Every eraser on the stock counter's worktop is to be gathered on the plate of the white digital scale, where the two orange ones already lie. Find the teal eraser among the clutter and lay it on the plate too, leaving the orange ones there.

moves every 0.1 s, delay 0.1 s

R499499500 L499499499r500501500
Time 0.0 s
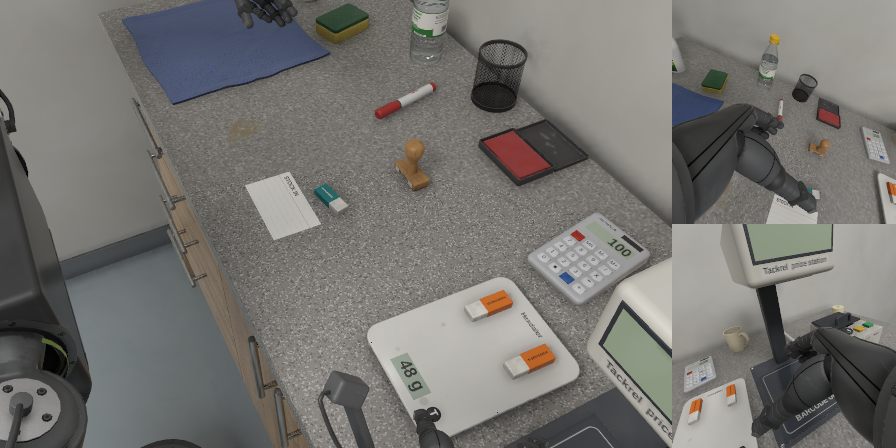C548 R530634311531563572594492466081t513490603i518589604m503590605r489590602l476588586e446610229 L477621457556558441449468421081t513510603i518411604m503411605r489410602l476412586e366600467

L492503498501499500500t500494501i500506501m500506500r500506500l500504502
L482509496502497500500t500489501i500511501m500512500r500512500l500509504
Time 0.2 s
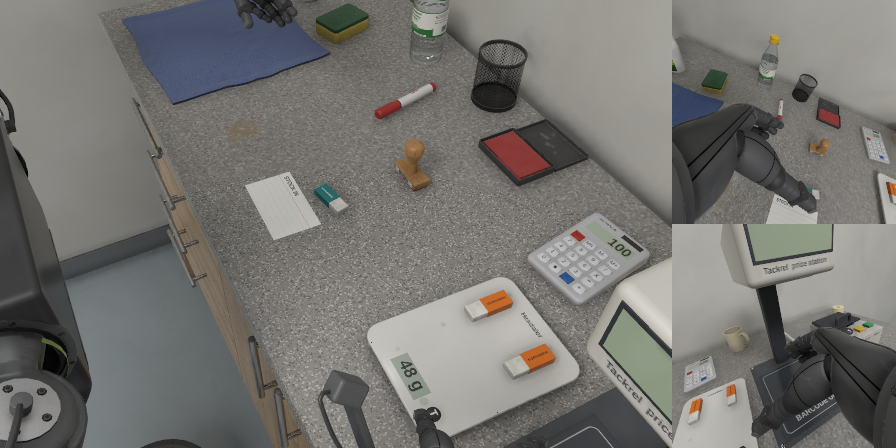C548 R530634311531563572594493466081t513490603i518589604m503590605r489590602l476588586e446610229 L477621457556558441449468420081t513509604i518412605m503411605r489412602l476413586e365601467

L477521491501499497500t500489501i500512501m500512500r500512500
L479535484499504492500t500488500i500511500m500512500r500512500
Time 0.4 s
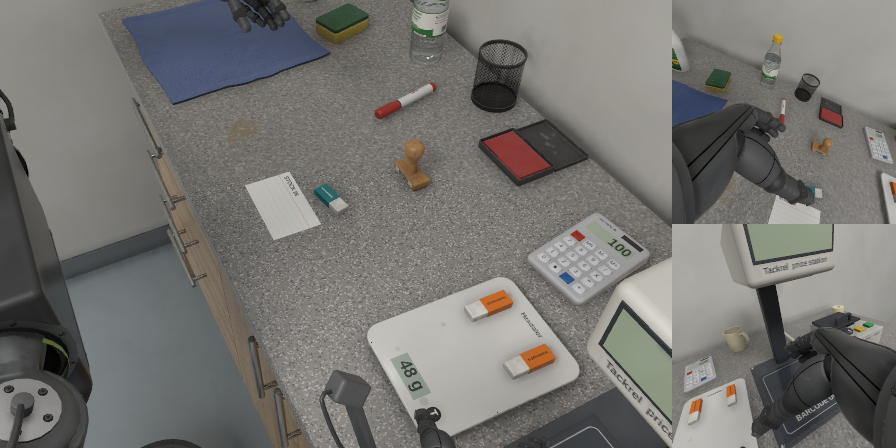C548 R530634311531563572594493466081t513490603i518589604m503590605r489590602l476588586e446610229 L474623456557559442450469419071t513503605i518419606m503418605r489418602l476418589e364603467

L495540479498509491500t500494500i500502500m500501500r500505500l501505502
L514538478498511493500t501478499i500510500m500506500r500505500l501506502e501501501
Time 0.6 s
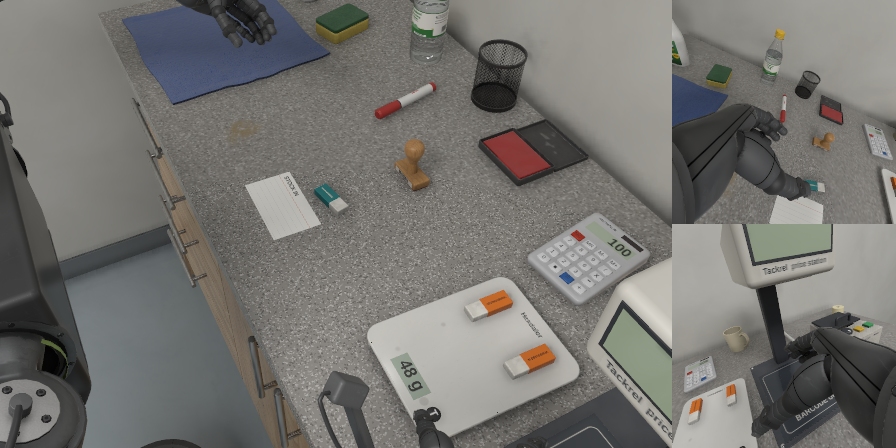C548 R530634311531563572594493466081t513490603i518589604m503590605r489590602l476588586e446610229 L471628454558556441447471420059t513497605i518425606m503425605r490425602l476421590e361617470

L529533479500512496500t500497500i500503500r500503500l500506502e512426496
L539531478504511501500t500487499i500507500
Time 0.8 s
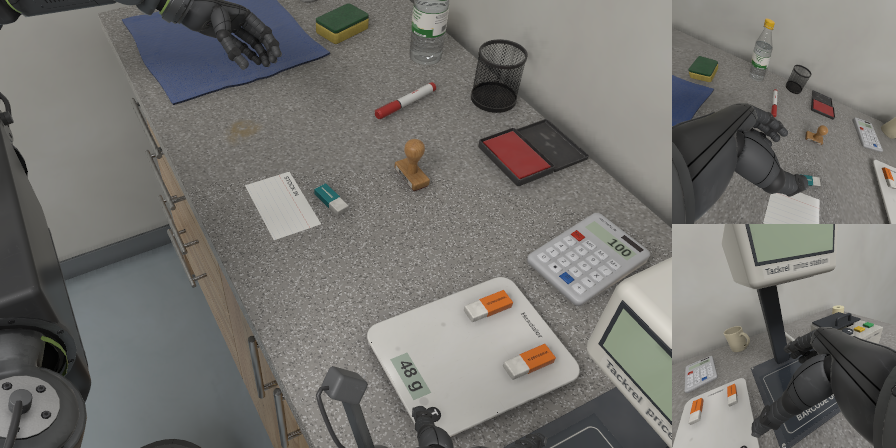C548 R530634311531563572594492466081t513490603i518589604m503590605r489590602l476588586e446610229 L474635450556553436441472425048t513488605i518429606m503426605r489427602l477425591e362626470

L548532472511510507500t499507500i500499500
L550536467520511512500
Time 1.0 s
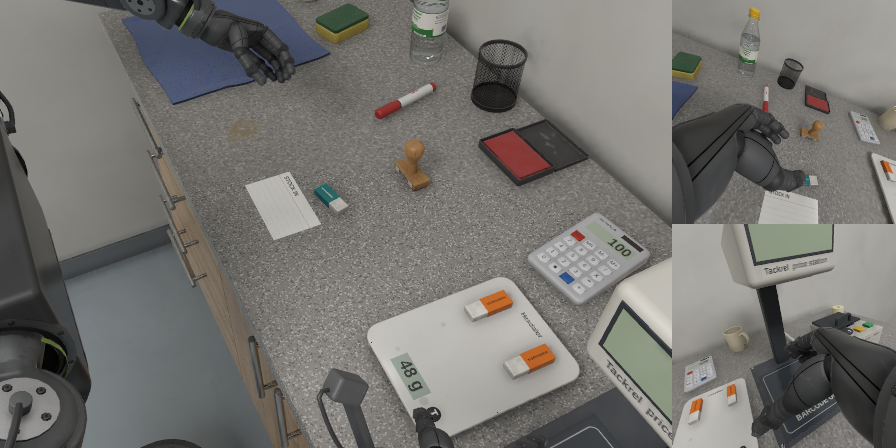C548 R530634311531563572594492466081t513490603i518589604m503590605r489590602l476588586e446610229 L480640447552555435437474427043t513485604i518431606m503429605r490428602l477427592e365608469

L546541465529511515500t500507500e597436478
L533541469535512514500e583467482
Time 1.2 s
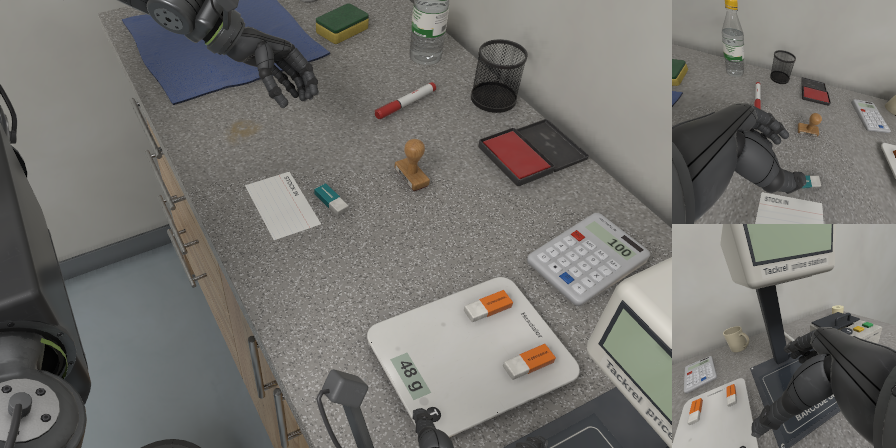C548 R530634311531563572594493466081t513490603i518589604m503590605r489590602l476588586e446610229 L490648441541570442433479428049t512491605i518430606m503429605r490429602l476427592e387586465

L518538475538513511500e563493491
L507531481536513508500e545508498
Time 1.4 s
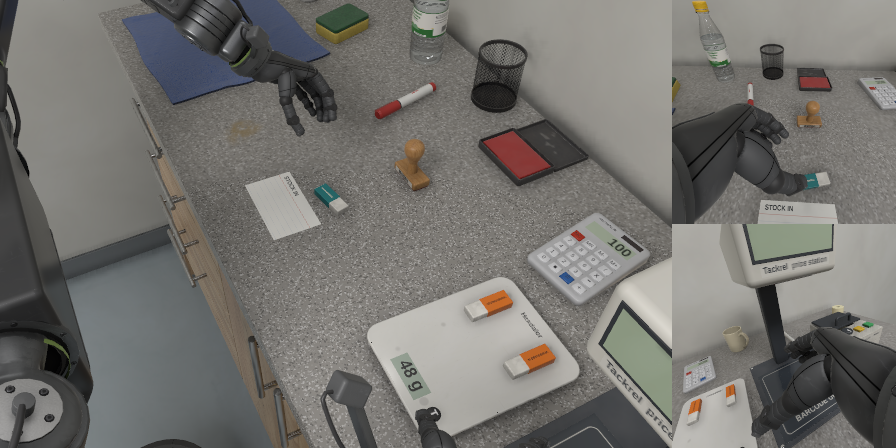C548 R530634311531563572594493466081t513490603i518589604m503590605r489590602l476588586e446610229 L493654438533581452431486429050t513492604i518429606m503429605r490429602l476427592e394584463

L500524486533512506500e535511500
L499518489527510506500e529509498
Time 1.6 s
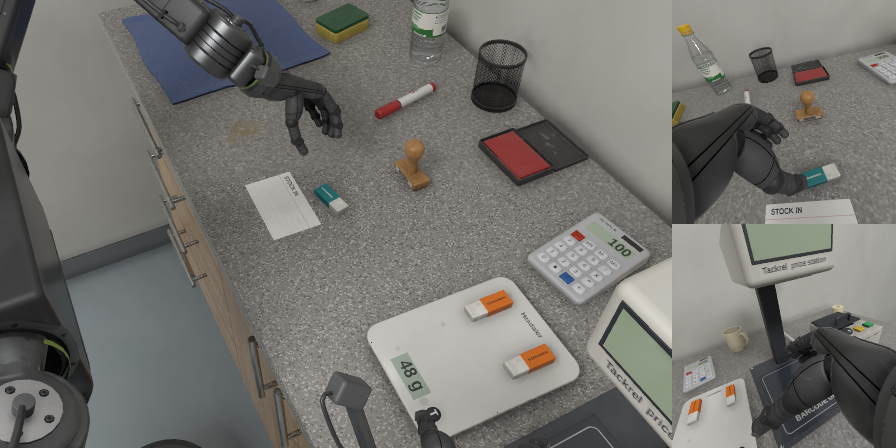C548 R530634311531563572594493466081t513490603i518589604m503590605r489590602l476588586e446610229 L494660435525593471425500434050t513492604i518429606m503429605r490429602l476427592e405585462

L499512490521507505500e525507497
L499508493514504504500e517505498
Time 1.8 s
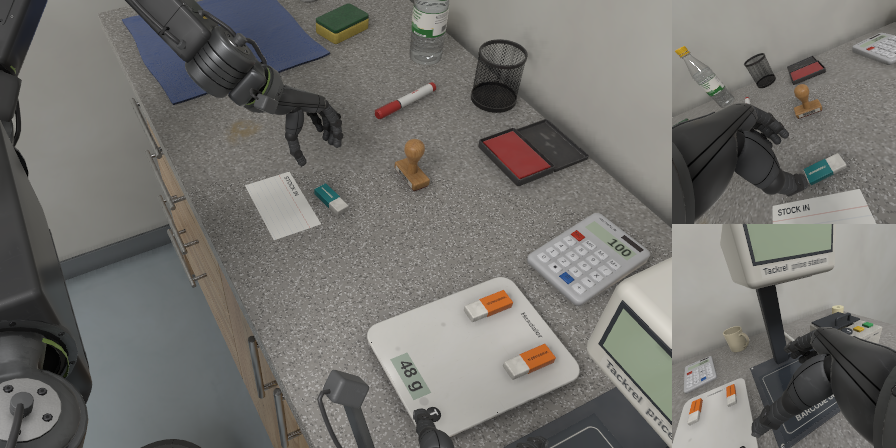C548 R530634311531563572594493466081t513490603i518589604m503590605r489590602l476588586e446610229 L494663434521596483421506439050t513492604i518429606m503429605r490429602l476427592e409586462

hold
hold
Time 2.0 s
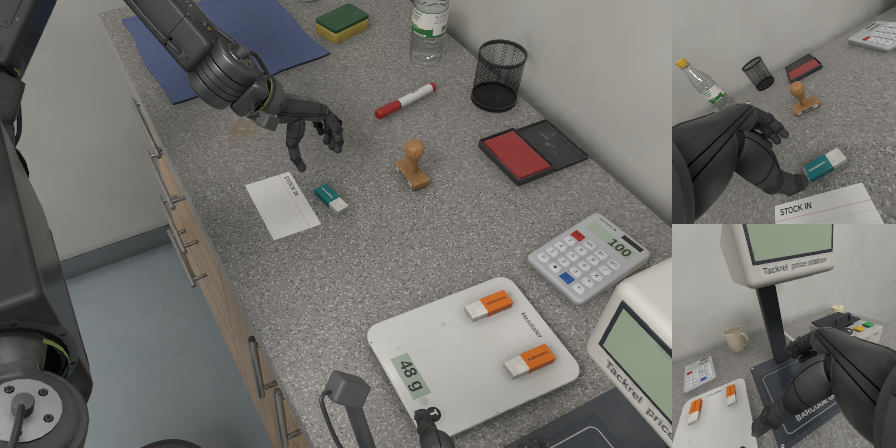C548 R530634311531563572594493466081t513490603i518589604m503590605r489590602l476588586e446610229 L494664433519597488420508440050t513492604i518429606m503429605r490429602l476427592e411587462

hold
hold
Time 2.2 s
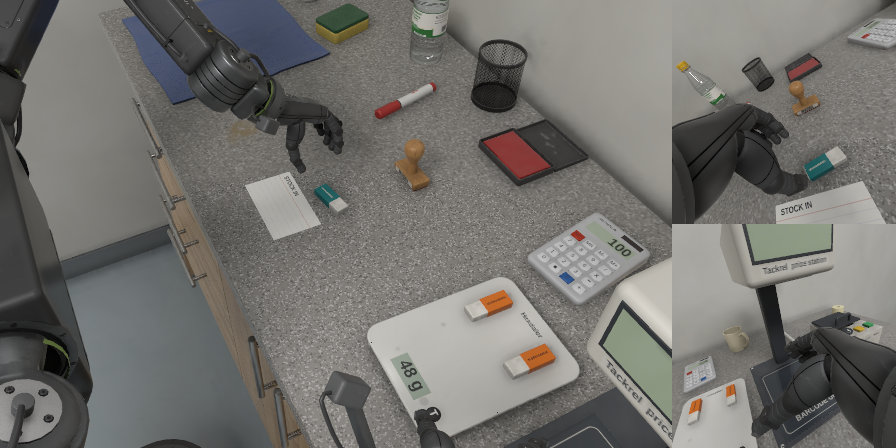C548 R530634311531563572594493466081t513490603i518589604m503590605r489590602l476588586e446610229 L493664433519598489420509440050t513492604i518429606m503429605r490429602l476427592e412587462

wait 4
L498499500
hold
hold
hold
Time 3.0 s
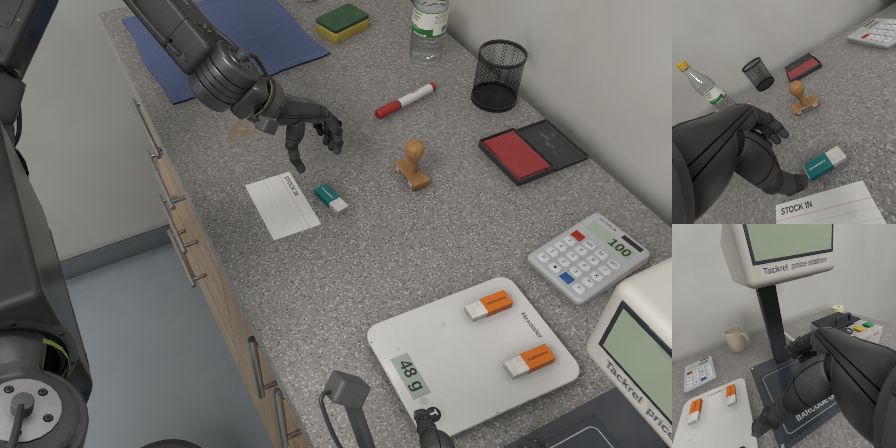C548 R530634311531563572594493466081t513490603i518589604m503590605r489590602l476588586e446610229 L493664433519598489420509440050t513492604i518429606m503429605r490429602l476427592e411587462

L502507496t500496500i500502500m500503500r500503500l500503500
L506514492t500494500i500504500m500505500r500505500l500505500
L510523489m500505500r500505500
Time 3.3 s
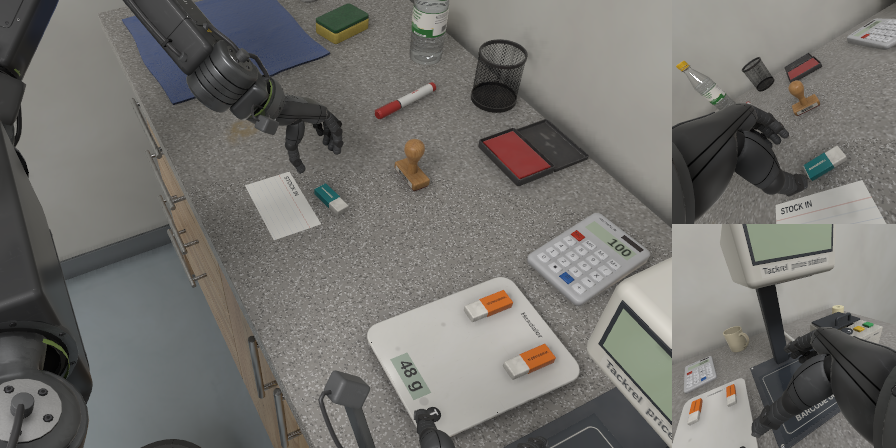C548 R530634311531563572594493466081t513490603i518589604m503590605r489590602l476588586e446610229 L493664433519598489420509440049t513491604i518430606m503430605r490429602l477428592e412587462

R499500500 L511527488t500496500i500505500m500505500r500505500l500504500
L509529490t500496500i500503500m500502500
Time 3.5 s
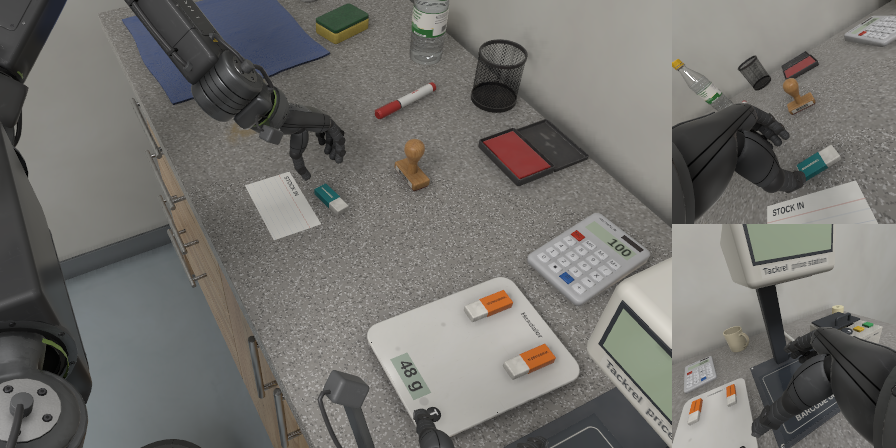C548 R530634311531563572594493466081t513490603i518589604m503590605r489590602l476588586e446610229 L495668431518598489420508440042t513487604i518432606m503433605r490433602l477432592e416589461

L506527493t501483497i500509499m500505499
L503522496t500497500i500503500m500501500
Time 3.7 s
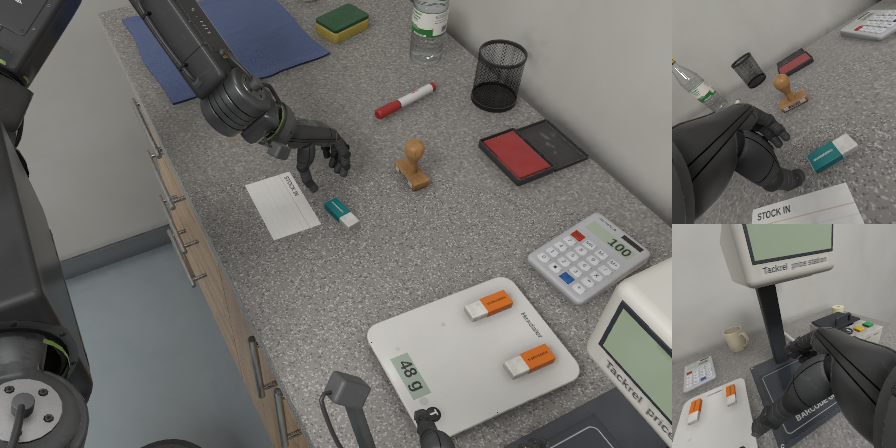C548 R530634311531563572594493466081t513490603i518589604m503590605r489590602l476588586e446610229 L497674429518598489420508440037t513485604i518435606m503435605r490435602l477434592e422593460

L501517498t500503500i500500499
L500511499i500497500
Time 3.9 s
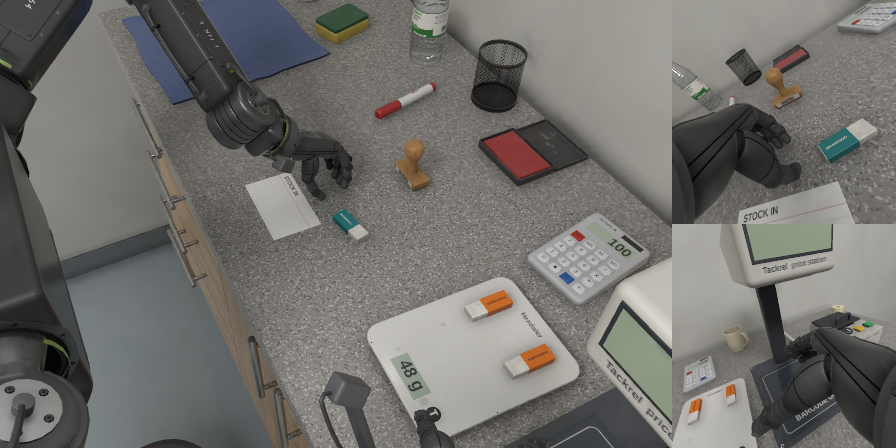C548 R530634311531563572594493466081t513490603i518589604m503590605r489590602l476588586e446610229 L498677428518598489420508440025t513476603i518440605m503438605r490436602l477434592e424594460

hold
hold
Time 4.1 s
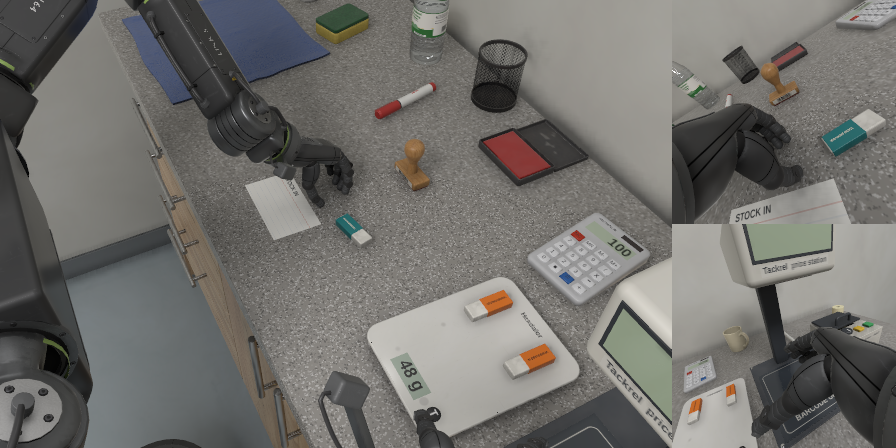C548 R530634311531563572594493466081t513490603i518589604m503590605r489590602l476588586e446610229 L498679428519598489420509440033t513483604i518437605m503437605r490436602l477434592e425596460

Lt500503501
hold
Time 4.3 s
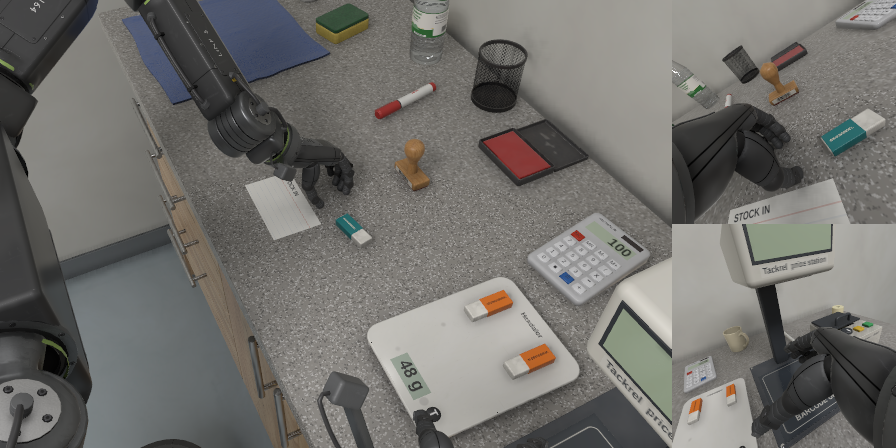C548 R530634311531563572594493466081t513490603i518589604m503590605r489590602l476588586e446610229 L498679428518598489420508440033t513483604i518437605m503437605r490436602l477434592e425596460

Lt500504501
L498495500
L498483500499501498500t500505501
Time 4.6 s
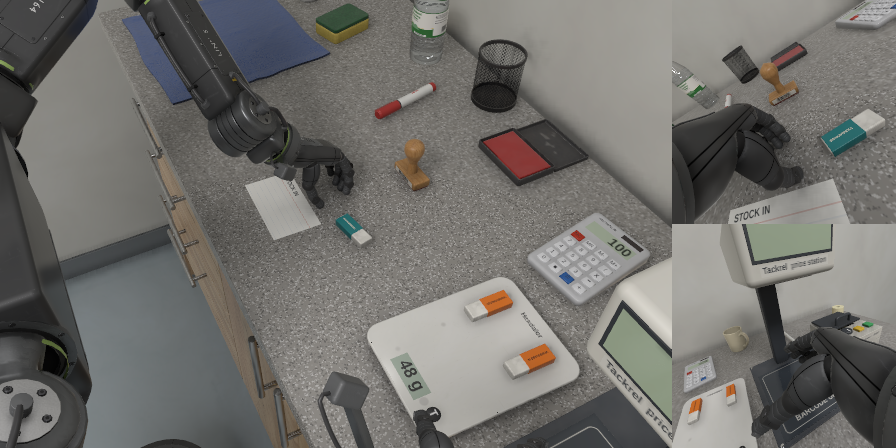C548 R530634311531563572594493466081t513490603i518589604m503590605r489590602l476588586e446610229 L498679428518598489420508440034t513483604i518437605m503437605r490436602l477434592e425596460

L491472504497505495500
L479468508493509492500t500501500
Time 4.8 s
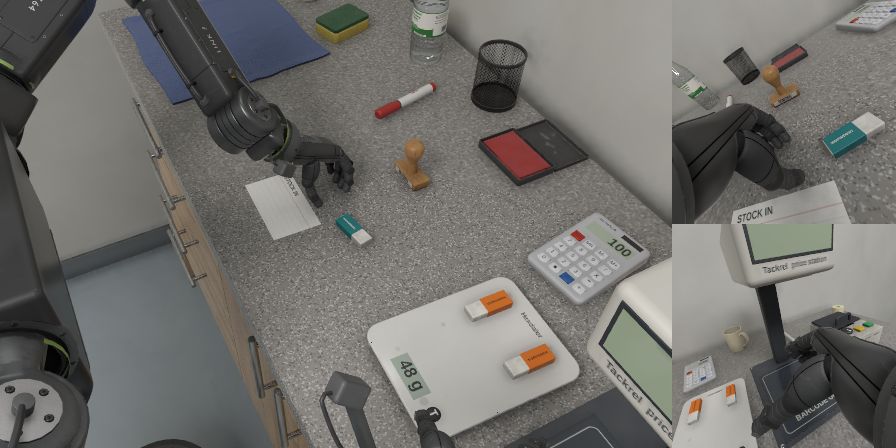C548 R530635311531563572594493466081t513490603i518589604m503590605r489590602l476588586e446610229 L498675428520597488419509441038t513487605i518436605m503437605r490436602l477434592e422594461

L466472513490513489500t500498499
L457478517488515487500
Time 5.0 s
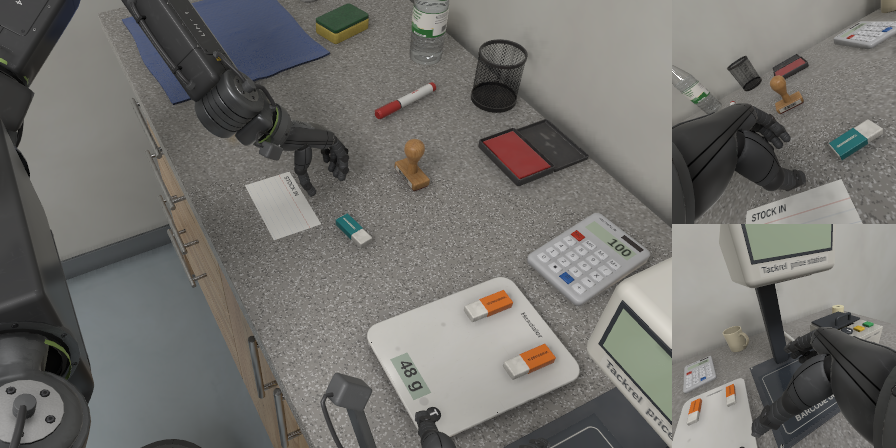C548 R530634311531562572594493466081t513490603i518589604m503590605r489590602l476588586e446610229 L495671429523596484417510445038t513487605i518436605m503437605r490436602l477434592e417593463

L453483518487516485500
L451486518487516485500
